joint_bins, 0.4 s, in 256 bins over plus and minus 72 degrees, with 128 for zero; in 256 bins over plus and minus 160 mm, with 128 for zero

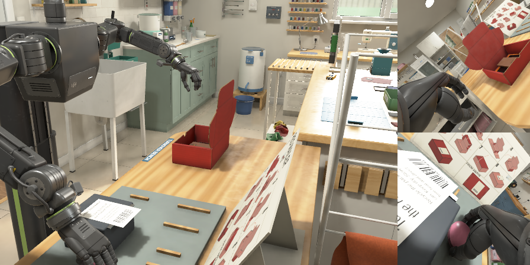R joints 93 94 -126 89 73 -21 24, 414 -579 24, 0 0 -100, 97 -25 0, 52, tips 13 7 105, 18 71 105, 3 71 105, -11 66 102, -23 66 91. L joints 73 104 -88 124 97 -22 -13, 427 366 178, 26 -15 -95, -86 41 -30, 28, tips 12 -19 104, 20 -60 105, 5 -60 105, -8 -33 56, -18 -32 50. Torso joints 758. Base. Camera 707 -1128 535, -15 93 -34, 99 17 2

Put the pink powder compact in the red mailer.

132 134 136 134 131 117 121 117 128 128 128 128 128 128 128 128 128 128 128 128 128 128 128 128 128 128 128 128 128 128 87 128 128 128 128 128 128 128 128 128 128 128 128 128 128 128 128 128 128 128
